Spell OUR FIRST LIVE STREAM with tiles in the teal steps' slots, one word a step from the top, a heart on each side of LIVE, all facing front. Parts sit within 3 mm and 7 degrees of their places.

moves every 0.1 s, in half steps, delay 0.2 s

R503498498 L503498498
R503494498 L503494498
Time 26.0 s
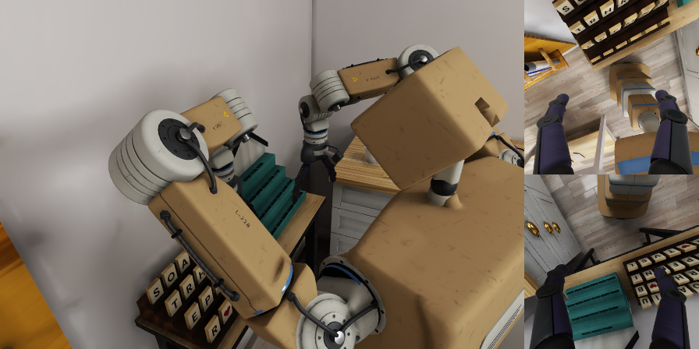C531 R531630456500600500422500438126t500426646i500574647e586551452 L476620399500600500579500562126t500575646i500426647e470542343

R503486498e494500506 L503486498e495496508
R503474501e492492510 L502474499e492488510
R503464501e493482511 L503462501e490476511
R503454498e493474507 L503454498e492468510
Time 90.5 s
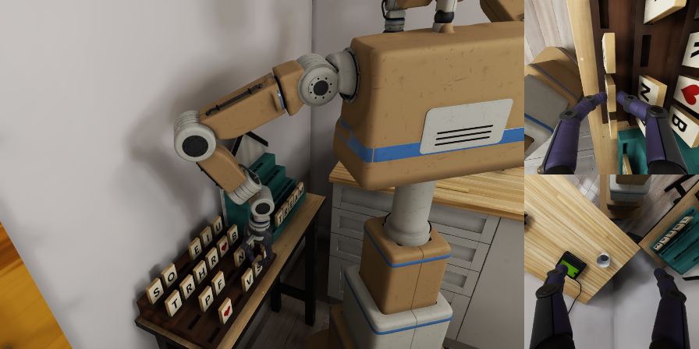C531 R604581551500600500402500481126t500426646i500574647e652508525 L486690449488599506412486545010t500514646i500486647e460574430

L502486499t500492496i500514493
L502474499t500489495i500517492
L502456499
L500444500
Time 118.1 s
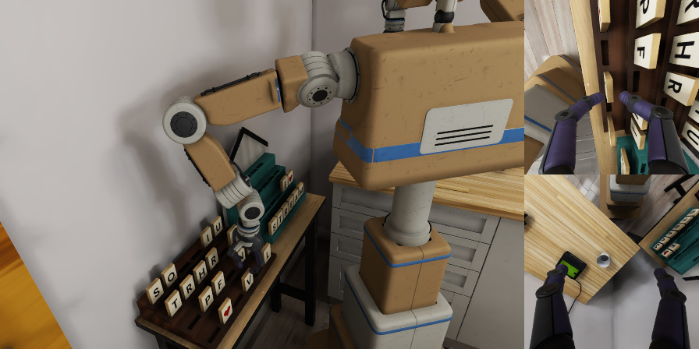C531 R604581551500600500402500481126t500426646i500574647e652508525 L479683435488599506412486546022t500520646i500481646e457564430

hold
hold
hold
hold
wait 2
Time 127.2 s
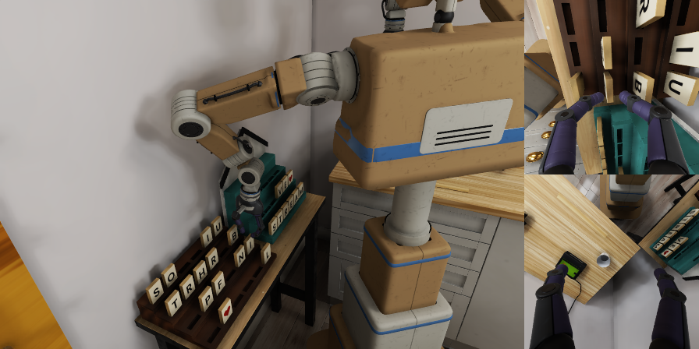C531 R604581551500600500402500481126t500426646i500574647e652508525 L479679470487599506412486546022t500520646i500481647e457566443

L502506499
L502516499
L503524498
L503526498t500494500i500505500
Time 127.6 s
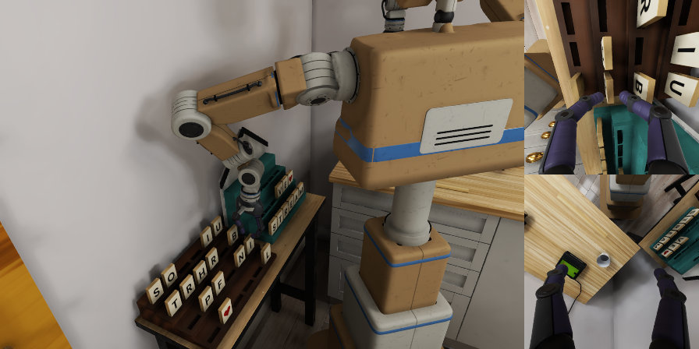C531 R604581551500600500402500481126t500426646i500574647e652508525 L479680470487599506412486546022t500520646i500481647e457567443

L502520499
L502508499t500494500i500505500
Lt500494500i500505500
L503498498t500494500i500505500
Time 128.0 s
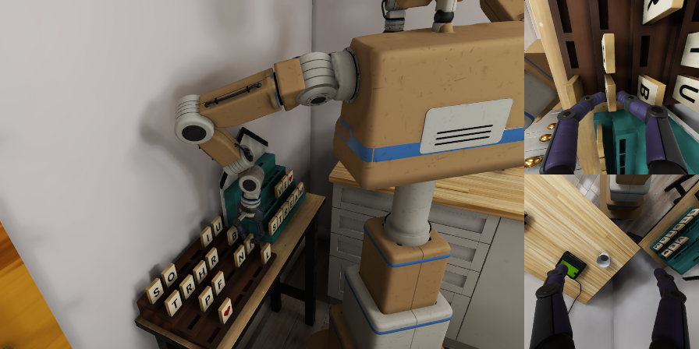C531 R604581551500600500402500481126t500426646i500574647e652508525 L479685470488599506412486546013t500514646i500485647e458570445

Lt500498499i500503499
L501496497t500495497i500509496
L501488497t500491495i500515493
L502474499t500489495i500516493
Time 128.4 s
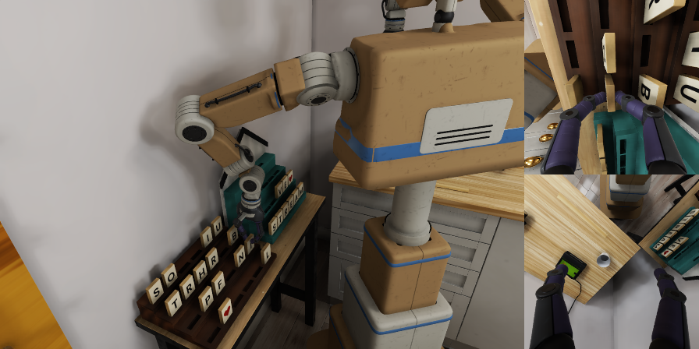C531 R604581551500600500402500481126t500426646i500574647e652508525 L480685469488599506412486546009t500512647i500486647e458571445

L503456501t500489495i500516493
L504442502
L510442515
L517448532
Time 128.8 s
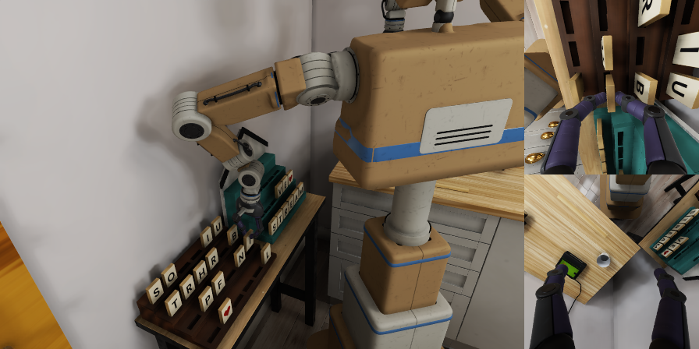C531 R604581551500600500402500481126t500426646i500574647e652508525 L479679470487599506412486546007t500511646i500487646e457568443

L526456550
L532464565499500498500
L537470578
L540478583e523518589
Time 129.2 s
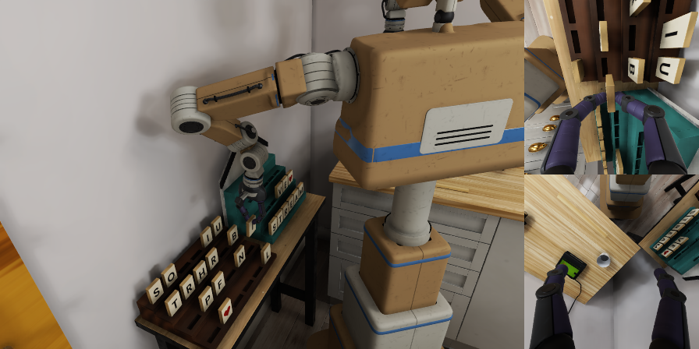C531 R604581551500600500402500481126t500426646i500574647e652508525 L483669477488599507412486546007t500511646i500487646e457565445

L544484588e531516599
L543488591
L545496590499500498500
L543502587
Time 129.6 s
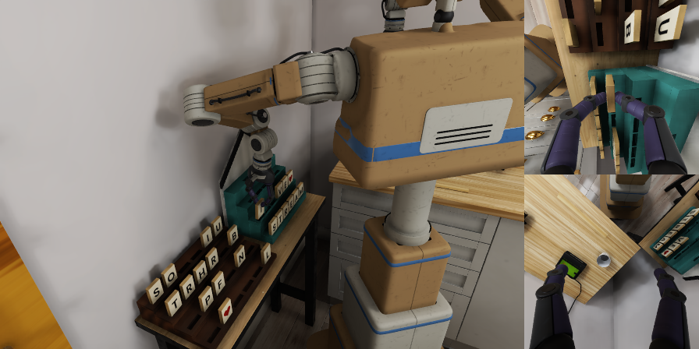C531 R604581551500600500402500481126t500426646i500574647e652508525 L489666493489599506412487546007t500511646i500487646e460568461

L540508579
L536512572
L530516559
L522516543
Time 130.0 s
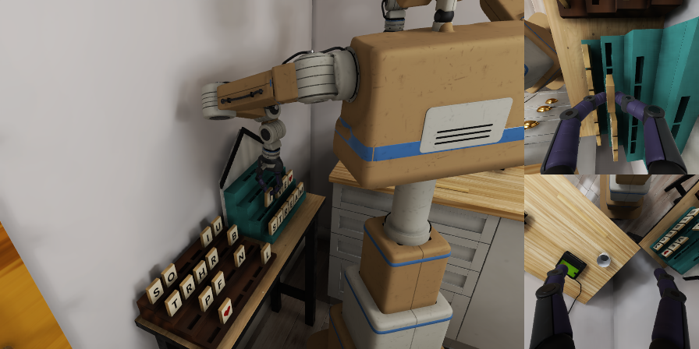C531 R604581551500600500402500481126t500426646i500574647e652508525 L498667513490599505412488546007t500511646i500487646e469571477

L514510522
L506502506
hold
hold
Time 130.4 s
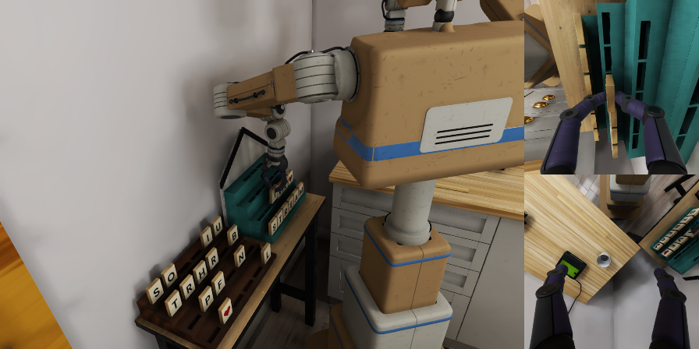C531 R604581551500600500402500481126t500426646i500574647e652508525 L501670521490599505412488546007t500511646i500487646e475574485

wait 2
L502498499
L502500499497498499500
L502504499
L502506499
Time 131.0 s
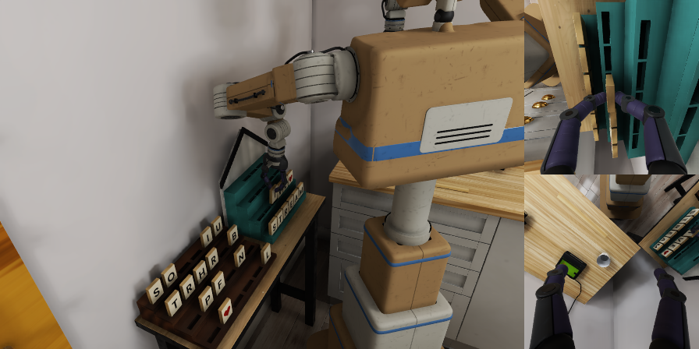C531 R604581551500600500402500481126t500426646i500574647e652508525 L501670521489599506412488546007t500511646i500487646e475574485

L502508499
L503508498
L502508496
L501508497
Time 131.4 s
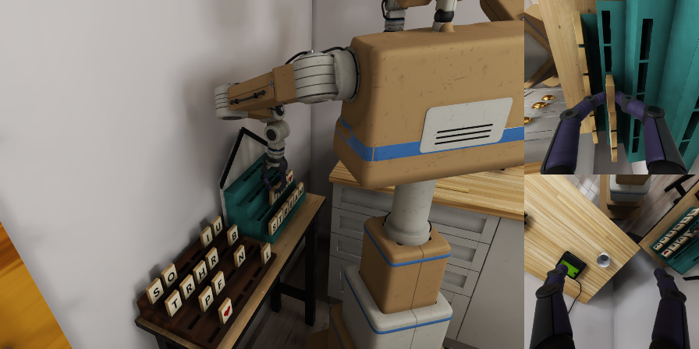C531 R604581551500600500402500481126t500426646i500574647e652508525 L501672521490599504411489545007t500511646i500487646e476575485

L502508499
L502504499
hold
L503496498
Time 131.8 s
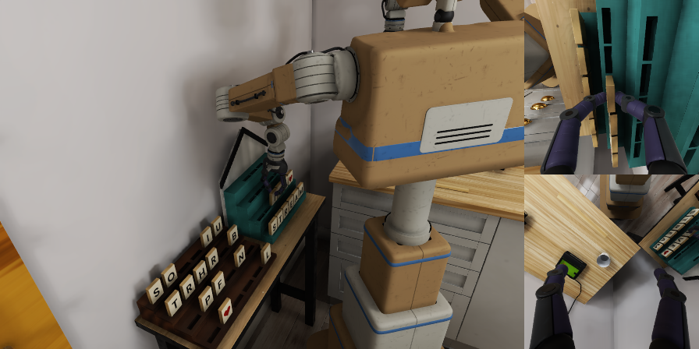C531 R604581551500600500402500481126t500426646i500574647e652508525 L501675521490599504411489545007t500511646i500487646e477576485

hold
hold
hold
hold
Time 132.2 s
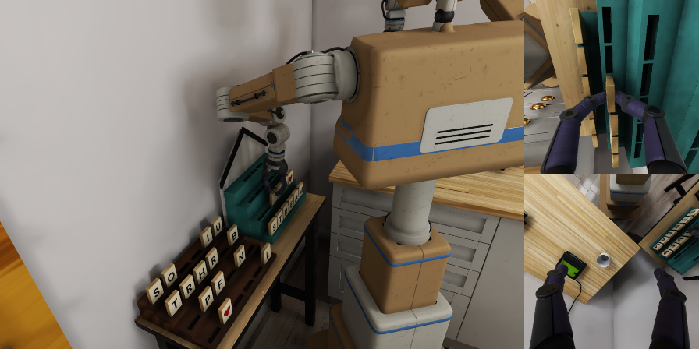C531 R604581551500600500402500481126t500426646i500574647e652508525 L501675521490599504411489545007t500511646i500487646e477576485

hold
L501496497t500492497i500513495
Lt500497499i500504498
Lt500501500i500499500
L503494498t500503500i500497500
L503492498t500505500i500496500
L502488499t500508500i500494500
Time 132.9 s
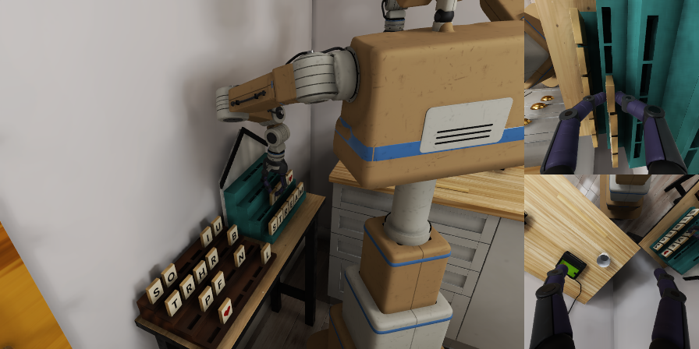C531 R604581551500600500402500481126t500426646i500574647e652508525 L501675521490599504411489545009t500512646i500486646e477576485

L502476499t500505500i500497500
L502466496
L501466483
L498476466
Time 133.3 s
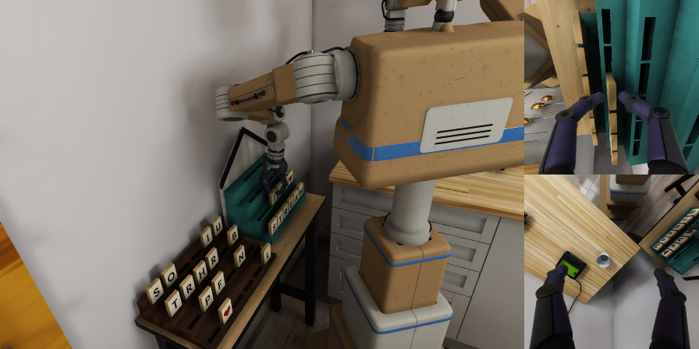C531 R604581551500600500402500481126t500426646i500574647e652508525 L501673521490599504411489545021t500519646i500481646e476575485

L494488449
L493498436
L493506424501502502500
L490510416
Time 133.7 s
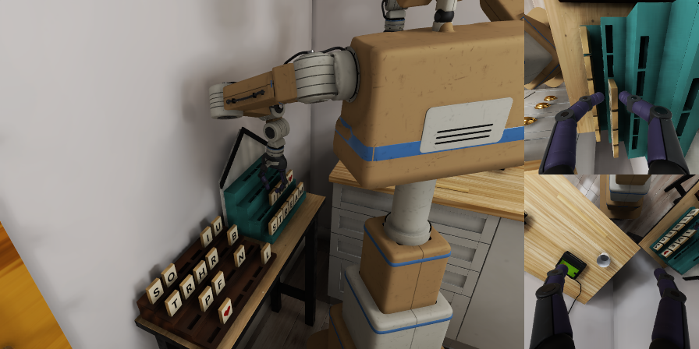C531 R604581551500600500402500481126t500426646i500574647e652508525 L500668515490599505411489545021t500519646i500481646e472573481

L489516408
L488520406
L489524403501500502500
L489526403
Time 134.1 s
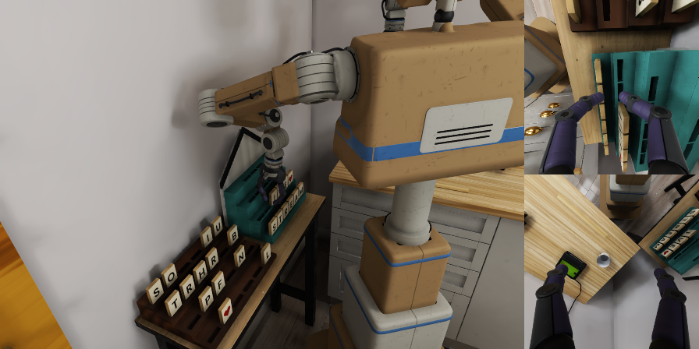C531 R604581551500600500402500481126t500426646i500574647e652508525 L498670499489599505412488546021t500519646i500481646e466574471

L488528406
L489526410
L489524419
L491522430e490492454
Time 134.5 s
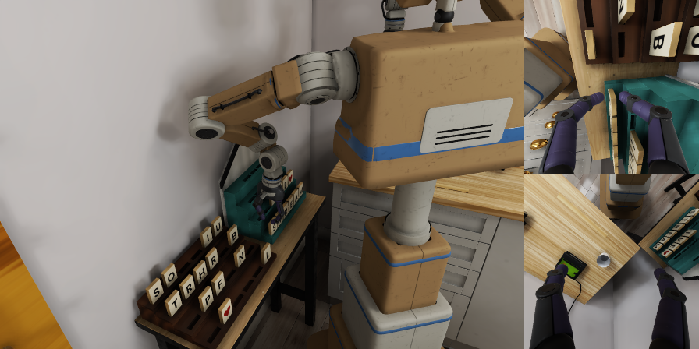C531 R604581551500600500402500481126t500426646i500574647e652508525 L496676480488599506412487546021t500519646i500481646e462575457

L495518444503500501500e493492467
L497512457
L498506475
L501504490
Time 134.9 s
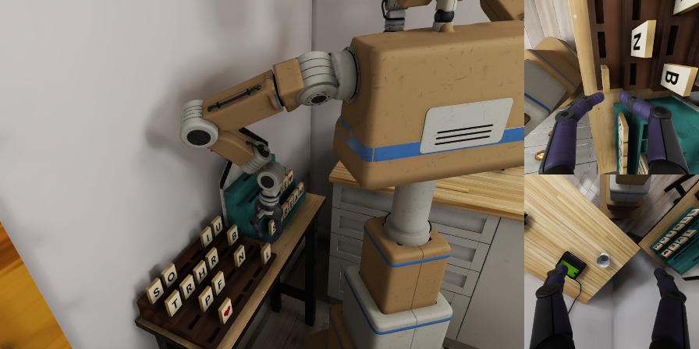C531 R604581551500600500402500481126t500426646i500574647e652508525 L494682465488599506412486546021t500519646i500481646e460574447

hold
hold
hold
L503506498
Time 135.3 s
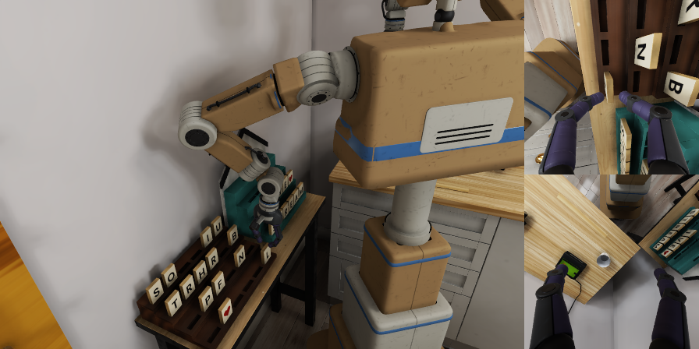C531 R604581551500600500402500481126t500426646i500574647e652508525 L493683462488599506412486545021t500519646i500481646e460574445

L501516497
L502524499
L502526499t500495500i500505500
L503518498
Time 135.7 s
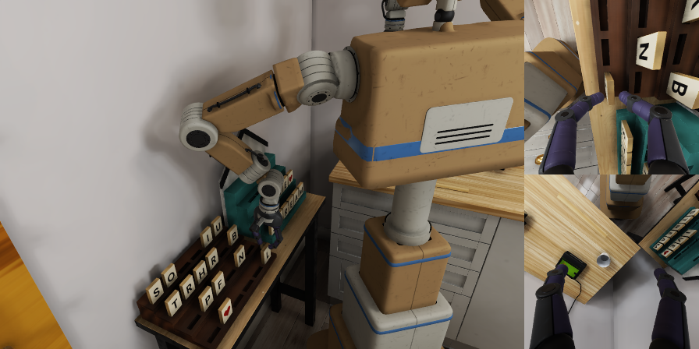C531 R604581551500600500402500481126t500426646i500574647e652508525 L493686462488599506412486545021t500519646i500481646e460575446

L503508498t500495500i500505500
L502502499t500495500i500505500
Lt500495500i500505500
Lt500499499i500501499
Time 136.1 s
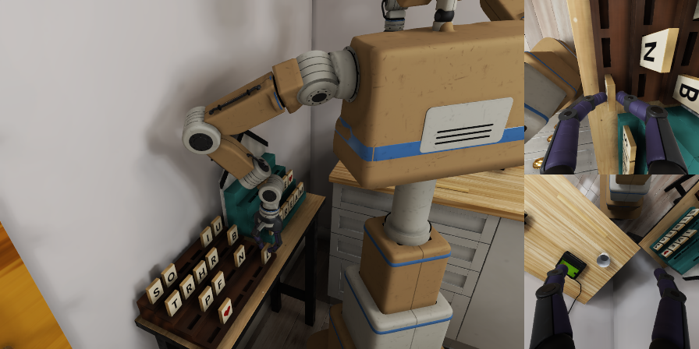C531 R604581551500600500402500481126t500426646i500574647e652508525 L493689462488599507412486545011t500514646i500486647e461578447

L503496498t500496498i500507497
L503486498t500492496i500513494
L501474497t500489495i500516493
L501456497
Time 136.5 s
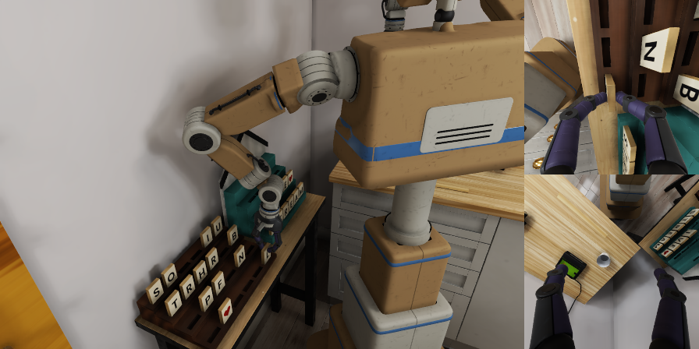C531 R604581551500600500402500481126t500426646i500574647e652508525 L493689462488599507412486545008t500512646i500487646e461578447

L503444501
L504440514
L505444530
L505450549
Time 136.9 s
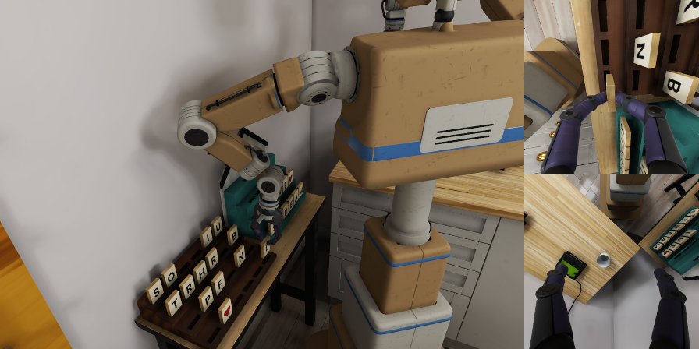C531 R604581551500600500402500481126t500426646i500574647e652508525 L493680463488599507412486545007t500511645i500488646e459574445

L505456561
L507462571497500499500
L507468578
L506476581
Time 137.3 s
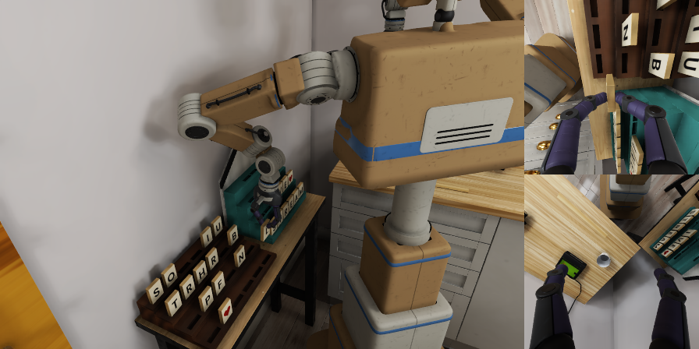C531 R604581551500600500402500481126t500426646i500574647e652508525 L494671473488599507412486546007t500511645i500488646e459570449

L507482583e519500568
L509488582e521498567
L509494582500500500500
L509502575
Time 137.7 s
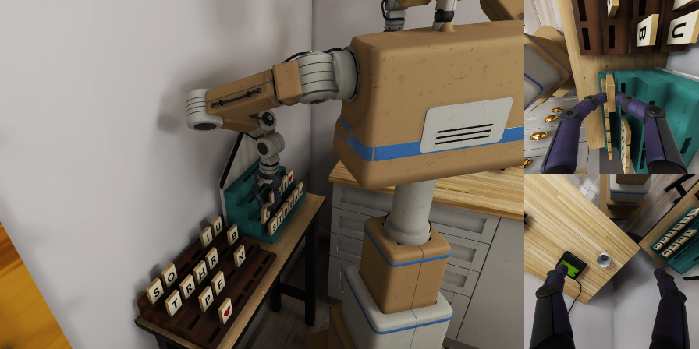C531 R604581551500600500402500481126t500426646i500574647e652508525 L495667490489599506412487546007t500511645i500488646e461571461

L507508567500500500500
L505512553500500500500
L506514539
L504510521
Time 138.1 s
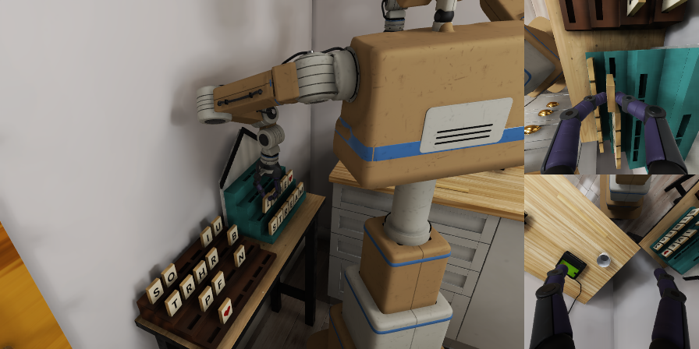C531 R604581551500600500402500481126t500426646i500574647e652508525 L495668506489599505412488546007t500511645i500488646e466572472

hold
hold
hold
hold
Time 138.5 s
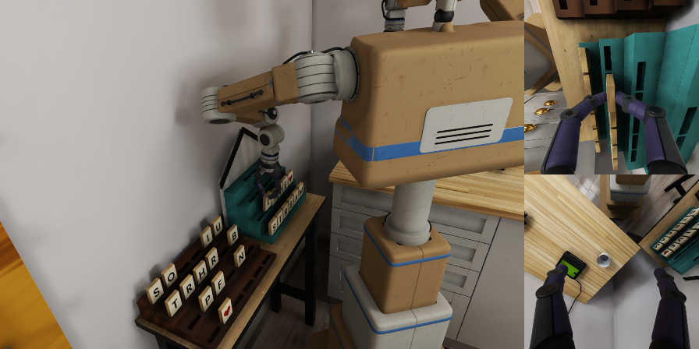C531 R604581551500600500402500481126t500426646i500574647e652508525 L496670510489599505412488546007t500511645i500488646e469573476

hold
L503498498499500498500
L503502501498500497500
L502504499498500497500
L502506499
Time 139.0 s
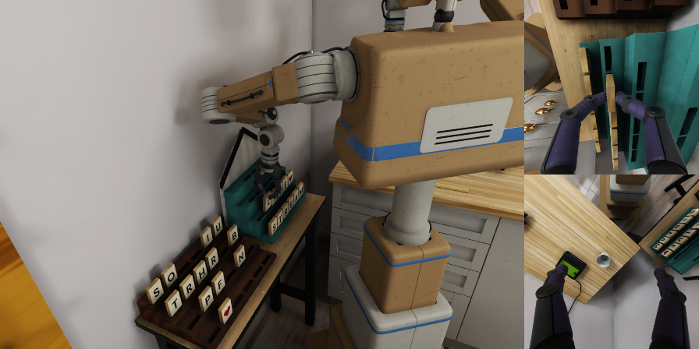C531 R604581551500600500402500481126t500426646i500574647e652508525 L496671510490599505412489546007t500511645i500488646e468573476

L502508499
L503508498
L503508498
L501508497
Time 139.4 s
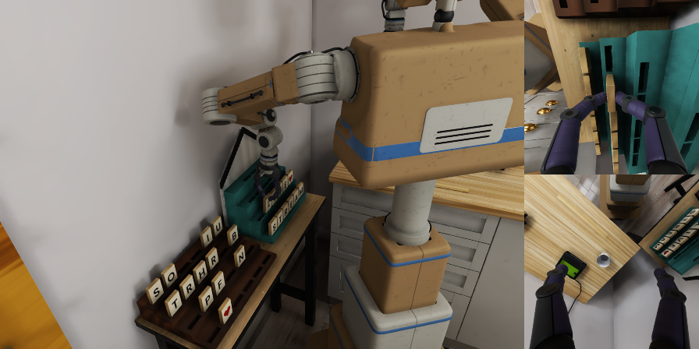C531 R604581551500600500402500481126t500426646i500574647e652508525 L496673510491600504412490546007t500511645i500488646e469574476

L501506497
hold
L503498498
hold
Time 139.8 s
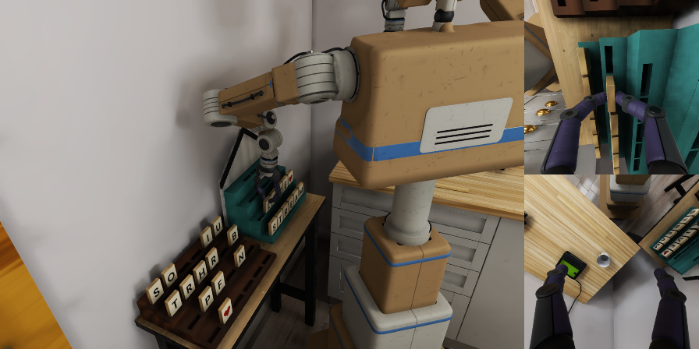C531 R604581551500600500402500481126t500426646i500574647e652508525 L495675510491600504412490546007t500511645i500488646e469575475

hold
Lt500495498i500508497
L502496499t500501500i500501500
Lt500502500i500498500
L503494498t500504500i500496500
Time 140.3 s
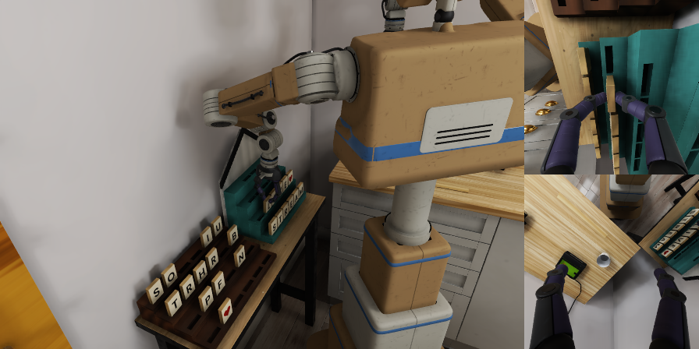C531 R604581551500600500402500481126t500426646i500574647e652508525 L496675510491600504412490546007t500511645i500488646e469575475

L503492498t500504500i500495500
L502488499i500497500
L502476499t500503500i500498500
L501466494i500498500
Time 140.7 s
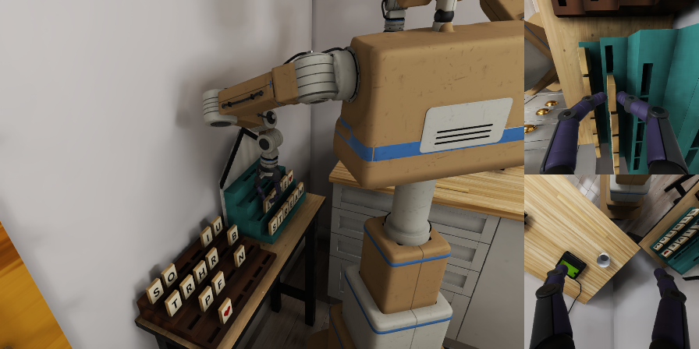C531 R604581551500600500402500481126t500426646i500574647e652508525 L496674510491600504412490546015t500516645i500484646e469575475

L497466481t500502500
L491472463
L485482443
L480490427
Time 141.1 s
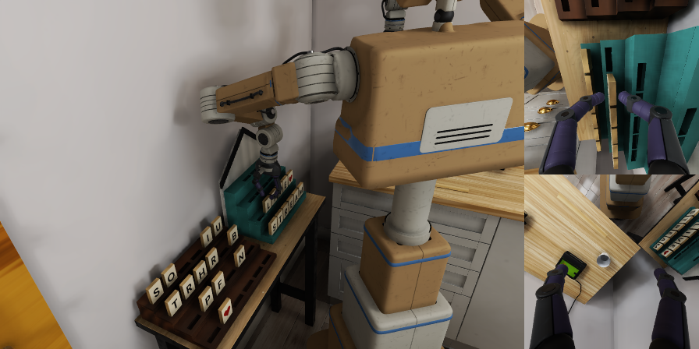C531 R604581551500600500402500481126t500426646i500574647e652508525 L495669509491600504412490546020t500519645i500481646e467572474

L475494414
L474498406
L470504396501500502500
L470508392
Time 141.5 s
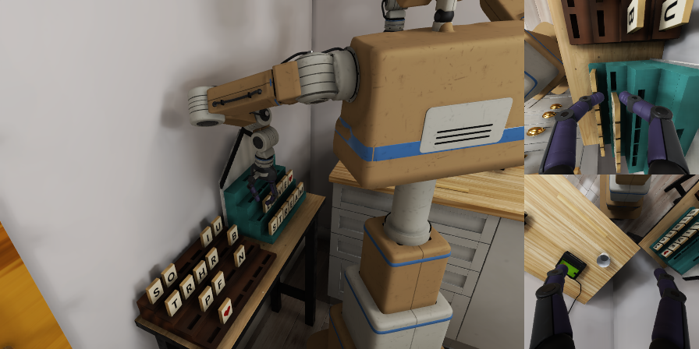C531 R604581551500600500402500481126t500426646i500574647e652508525 L491667495491600504412490546022t500519646i500481646e461570463

L468512388
L469514387
L468516388501500502500
L468516388
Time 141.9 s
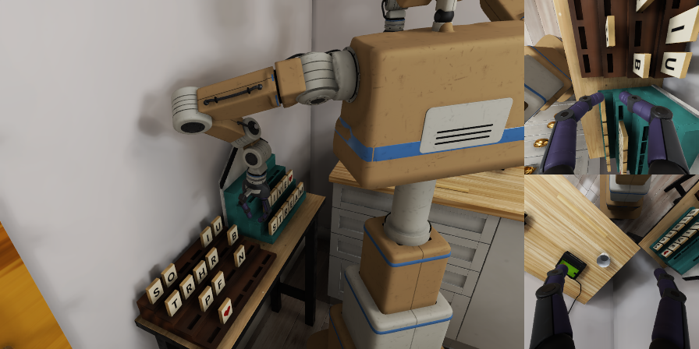C531 R604581551500600500402500481126t500426646i500574647e652508525 L485669473490599505412489546022t500519646i500481646e457564444

L468518388503500501500
L468518388503500501500
L466520389
L466520389503500501500
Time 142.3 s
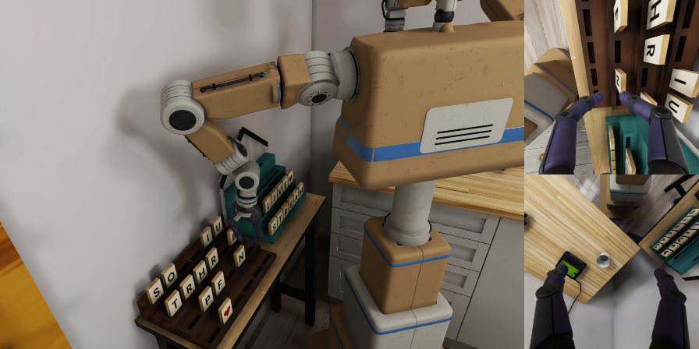C531 R604581551500600500402500481126t500426646i500574647e652508525 L478673450489599505412488546022t500519646i500481646e456556429

L467520395504500502500
L471520400
L474518410
L479516421
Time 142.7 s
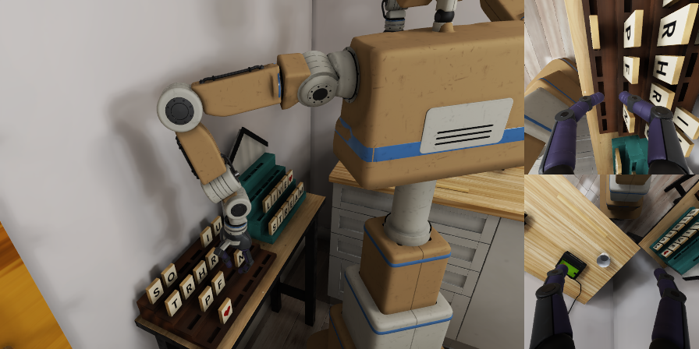C531 R604581551500600500402500481126t500426646i500574647e652508525 L471678428489599506412487545022t500519646i500481646e457556426

L484514437
L488512451
L494506471
hold
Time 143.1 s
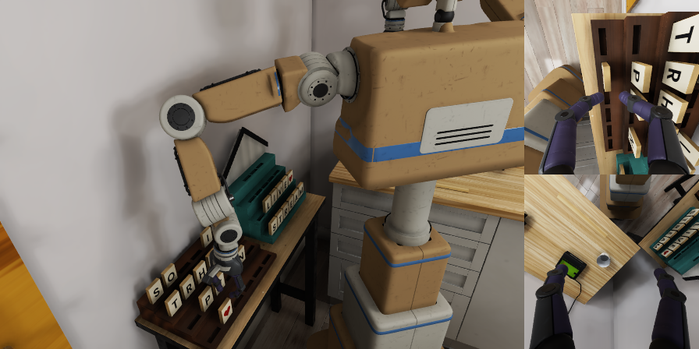C531 R604581551500600500402500481126t500426646i500574647e652508525 L466682412488599506412487545022t500519646i500481646e458562425

L503498498
hold
hold
hold
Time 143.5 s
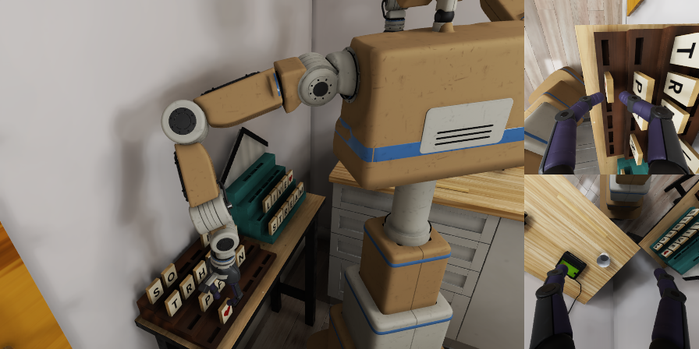C531 R604581551500600500402500481126t500426646i500574647e652508525 L465683408488599506412487545022t500519646i500481646e458565425

L502508499
L502518499e505518497
L502526499
L502526496t500496500i500504500
L502518499
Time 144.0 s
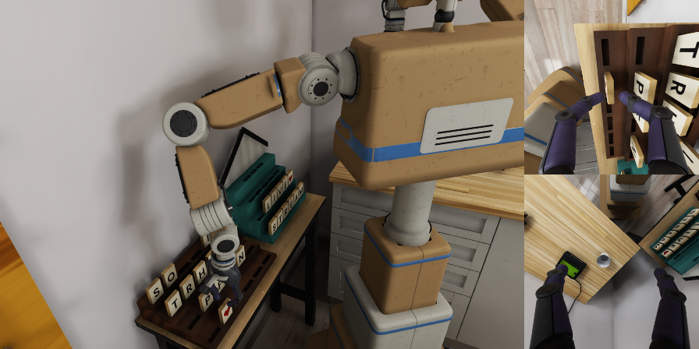C531 R604581551500600500402500481126t500426646i500574647e652508525 L465685408488599507412486545022t500519646i500481646e459567425

L503510498i500504500
Lt500496500i500505500
hold
L502496499t500496500i500505500
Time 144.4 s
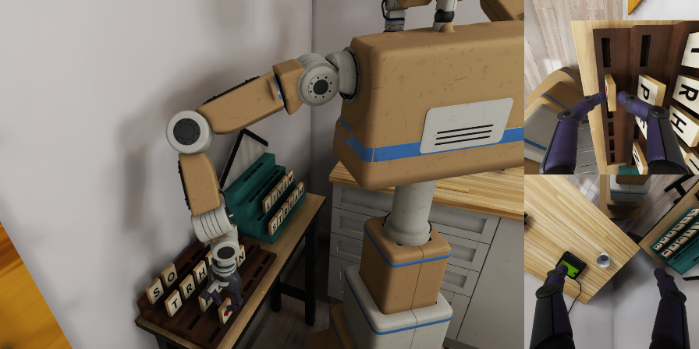C531 R604581551500600500402500481126t500426646i500574647e652508525 L465689408488599506412487545014t500516645i500484646e460570425

L502494499t500499500i500502499
L502486499t500496498i500508496
L502474499t500492496i500514493
L502458499t500490495i500515493
